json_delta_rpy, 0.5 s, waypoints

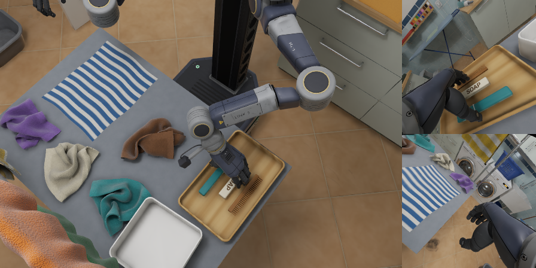R 399 -411 165, 0 0 -100, 99 17 0, 50, tips 15 15 125, 21 79 125, 4 79 125, -12 80 122, -27 82 109. L 494 381 62, -1 0 -100, -2 -100 0, 89, tips 15 5 124, 21 -99 126, 4 -99 125, -12 -100 122, -27 -97 106. Base. Camera 766 494 1099, -30 -23 -93, -61 79 0

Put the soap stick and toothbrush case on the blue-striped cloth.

{"right": {"position": {"x": -1.6, "y": -1.7, "z": -0.1}, "rotation": {"roll": -0.1, "pitch": 0.1, "yaw": 0.0}, "grip": 0.51, "thumb": {"thumb_x": 0.1, "thumb_y": -0.3, "thumb_z": 0.0}, "index": {"index_x": 0.0, "index_y": 0.2, "index_z": 0.0}, "middle": {"middle_x": 0.0, "middle_y": 0.0, "middle_z": -0.4}, "ring": {"ring_x": 0.0, "ring_y": -0.2, "ring_z": 0.0}, "little": {"little_x": 0.0, "little_y": 0.1, "little_z": 0.0}}, "left": {"position": {"x": 0.9, "y": 3.2, "z": -36.7}, "rotation": {"roll": 0.3, "pitch": -0.4, "yaw": -0.1}, "thumb": {"thumb_x": 0.1, "thumb_y": 0.2, "thumb_z": 0.0}, "index": {"index_x": 0.0, "index_y": -0.1, "index_z": 0.0}, "middle": {"middle_x": 0.0, "middle_y": 0.1, "middle_z": 0.0}, "ring": {"ring_x": 0.0, "ring_y": 0.2, "ring_z": 0.0}, "little": {"little_x": 0.0, "little_y": -3.0, "little_z": -1.5}}, "base": {"forward": -0.1, "left": 0.2, "turn_left": 0.0}}
